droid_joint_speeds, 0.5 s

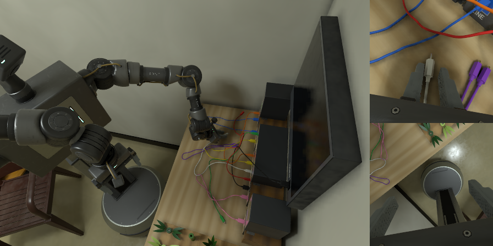R joints 147 -12 -131 96 -28 50 -155, 455 40 468, 0 0 -100, 1 -100 0, 110. L joints 62 54 -115 88 -49 -63 11, 453 589 24, 33 67 -66, 90 -44 0, 23. Torso joints 856. Base. Camera 835 32 1084, -47 37 -80, 74 66 -13

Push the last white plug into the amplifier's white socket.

[0.00, 0.00, 0.00, 0.00, 0.00, 0.00, 0.00, 0.00, -0.01, -0.02, -0.05, -0.07, 0.11, 0.02, -0.06, 0.79, 0.000, 0.000, 0.000, 0.000]
